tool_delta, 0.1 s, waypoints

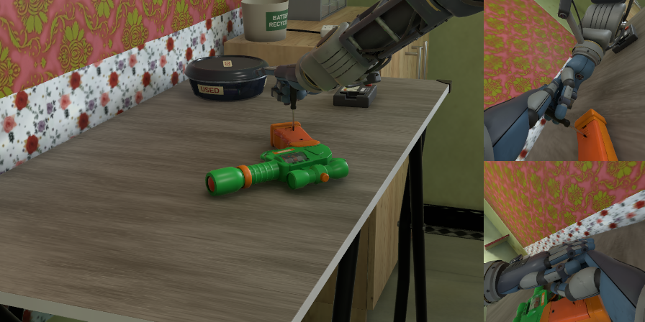R 80 346 1345, -11 16 -98, -99 4 12, 7, tips 12 29 105, 21 49 105, 6 50 106, -9 36 47. L 73 372 1350, -20 91 37, 44 42 -79, 25, tips 46 -87 62, 22 -120 81, 4 -129 86, -15 -121 82. Camera 446, -1 33 95, 100 2 0

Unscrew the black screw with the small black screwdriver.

R501500500500500500493t502515494i498493497m499492497r500499501 L500503505500500500499t500500500i500500500m500501501r500500501
